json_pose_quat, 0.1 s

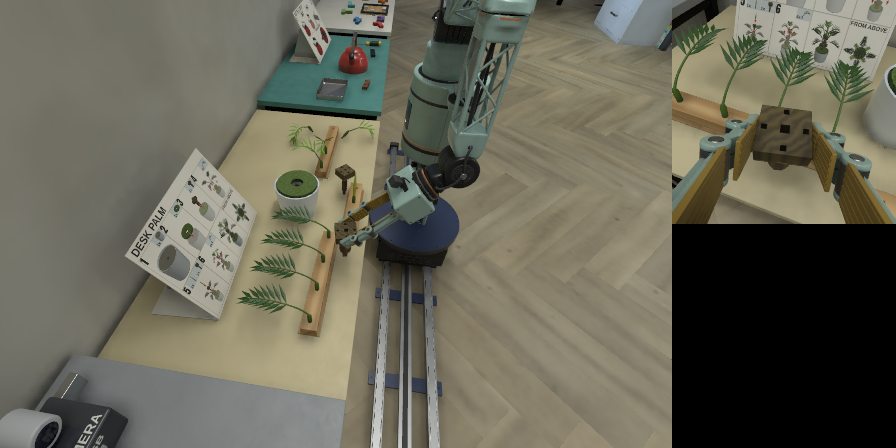R 289 734 870, 74 18 -65, 24 -97 0, 61. Base. Camera 229 1385 1583, 10 -68 -72, -99 -17 2
{"arm": {"position": [0.289, 0.734, 0.870], "rotation": [0.051, -0.901, -0.109, -0.417], "gripper": 0.061}, "base": [0.000, 0.000, 0.000]}

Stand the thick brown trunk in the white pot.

{"arm": {"position": [0.292, 0.732, 0.872], "rotation": [0.052, -0.901, -0.110, -0.417], "gripper": 0.052}}
